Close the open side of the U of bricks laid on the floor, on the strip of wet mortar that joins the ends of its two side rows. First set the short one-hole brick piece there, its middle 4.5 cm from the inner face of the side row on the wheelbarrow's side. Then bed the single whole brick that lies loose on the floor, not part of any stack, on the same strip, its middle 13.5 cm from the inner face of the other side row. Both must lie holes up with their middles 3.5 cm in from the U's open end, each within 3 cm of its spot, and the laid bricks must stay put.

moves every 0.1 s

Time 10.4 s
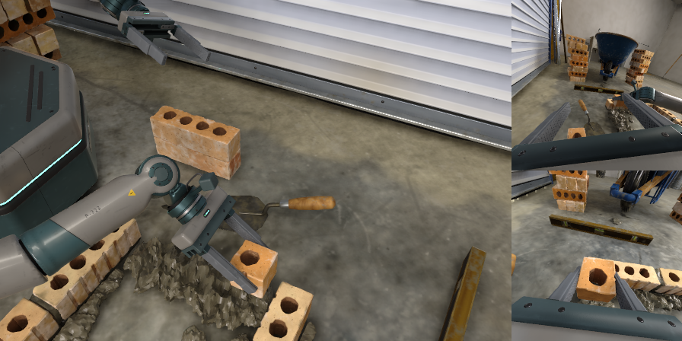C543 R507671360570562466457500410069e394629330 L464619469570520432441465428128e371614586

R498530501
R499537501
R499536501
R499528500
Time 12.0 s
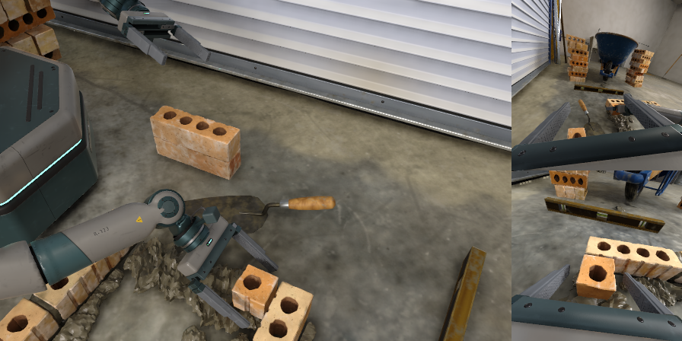C543 R507692361571563467457500410128e390636337 L464619469570520432441465428128e371614586

hold
hold
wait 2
R499497500 L499497500
R499491500e499493500 L499491500e500492500
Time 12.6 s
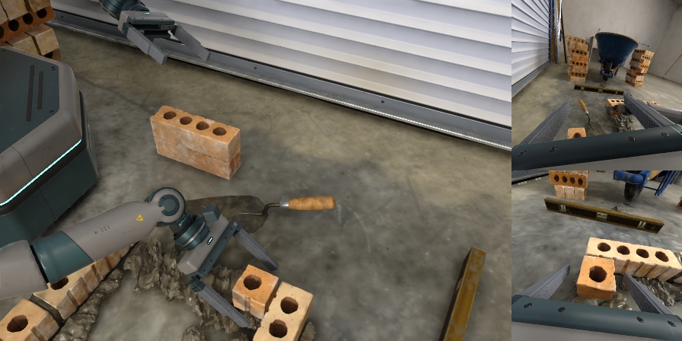C543 R507692361570563466457500410128e390636337 L464619469570520432441465428128e371614586

R500482500e499484500 L500482500e500483500
R500472500e500476500 L500473500e501475500
R500467500e500473498 L500468500e502471501
R500469500e500473498 L499469500e502472501
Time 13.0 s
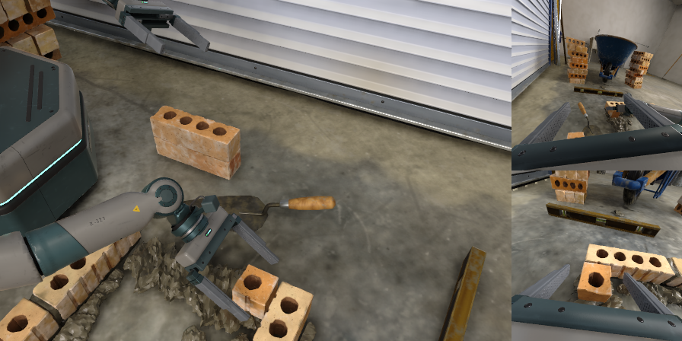C543 R507684361570563466457500410128e390629336 L464611469570520432441465428128e372606586

R500472500e500474499 L500472500e501473501
R500474500e500475500 L500474501e500475500
R500475500e500476501 L500476501e499476500
R500480500e499478503 L499481500e497479499
